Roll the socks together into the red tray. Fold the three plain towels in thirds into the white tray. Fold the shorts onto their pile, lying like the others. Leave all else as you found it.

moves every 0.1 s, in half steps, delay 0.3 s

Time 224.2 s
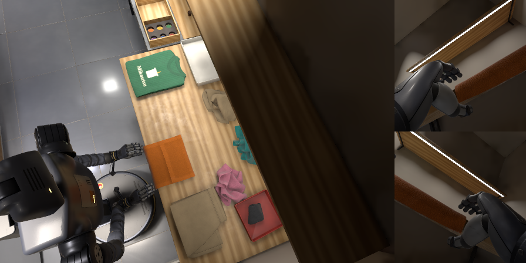C571 R463847278585526546523403512069t515505624i521589626m504589625r487589622l473591609e431799202 L444847330594526521475597495069t514495624i521411626m504411625r488410622l472409608e354794301

R522500510 L522498510
R517498507 L518498508
R511500504 L512500505
R507500502 L505500503
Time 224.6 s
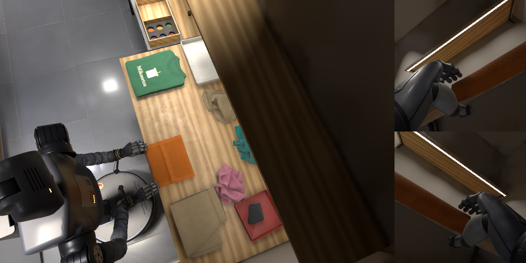C571 R469847281585526546523403512069t515505624i521589626m504589625r487589622l473591609e434799204 L449847332594526521475597494069t514495624i521411626m504411625r488411622l472409608e357795303

hold
hold
hold
R499500498t501503500i500499500m500499500r500499500l500499500 L499500498t501499500i500501500m500501500l500501501
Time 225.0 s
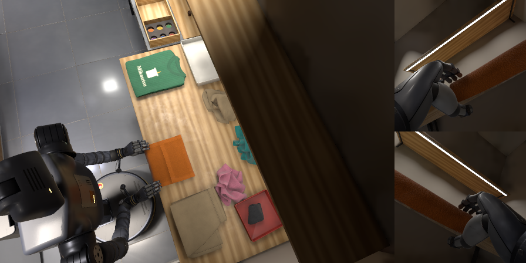C571 R471847282585526546523403512069t515505624i521589626m504589625r487589622l473591609e435799205 L452847333594526521475597494068t514495624i521411626m504412625r488411622l472409608e359796304

R497498497t501510500i500496500m500497500r500498500l500498501 L499498498i499500500m500501500r500502500l500502501
R496496498t500505500i500498500m500498500 L499496498t501493500i500503500m500502500
Rt500513499i500493500m500495500r500498500 L497496500t500498500i500502500l500501500
R497498500t500496500i501500500m500499500l500499500 L496498498t500492500i500504500m500503500
R497498500t500495500i500501500r500498500l500499500 L496498498t499500500i500499500m500500501r499501500l500501500
R497496500i500502500m500501500 Lt500501500i500501500m500501500
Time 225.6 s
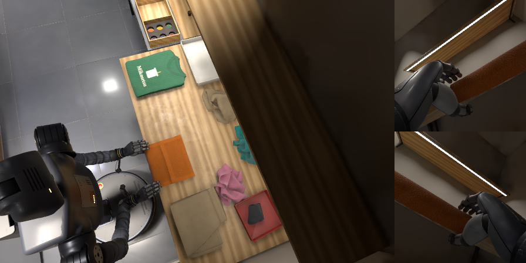C571 R470846281585526546523403512060t515511624i521586626m504587625r488588622l473590609e435799204 L451846333594526521475597495066t515493624i521412626m504413625r488412622l472411609e359796304

R499496498t500498500m500499500l500499500 L499496498m500501500r500502500l500501500
R499498498i500499500m500499500 L499496498l500501500
R497498497t500501500i500501500m500500501r500498500l500498500 L497496500t500499500r500503500l500502500
Rt500506500i500498500m500499500r500494500l500495500 Lt500499500i500501500m500501500r500501500l500501500
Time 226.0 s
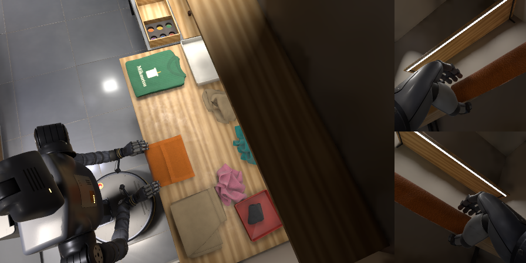C571 R470846282585526546523403512060t515510624i521585626m504585625r488586622l473588609e435799204 L451846333594526521475597494060t515489624i521414626m504414626r487413622l472412609e358795304

R497498500t500502500m500498500r500498500l500499500 L497498500i500500499r500502500l500502500
R497496500t500508500i500496500m500497500r500496500l499496500 L497498497t500494500i500503500m500502500r500505500l500505500
R497496500t500499500i500501500m500499500r500500499l499500500 L497496497t500499500i500502500r500501500l500501500
R499498498i500499500m500499500r500501500l500501500 Lt500493500i500504501m500503500r500505500l500504500
